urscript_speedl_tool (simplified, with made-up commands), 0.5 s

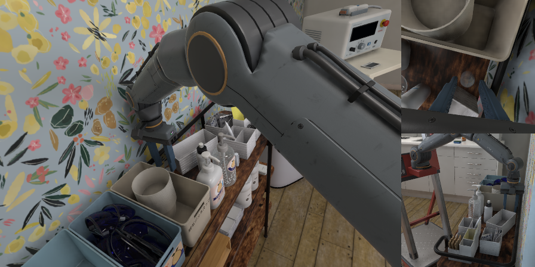R -198 514 568, 0 100 -1, -90 0 43, 50. Camera 1297, -8 57 82, 99 14 0

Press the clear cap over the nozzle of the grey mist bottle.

speedl(in_tool([-0.003, -0.002, 0.052, 0.00, 0.00, 0.00]), a=5)
rq_move(156)
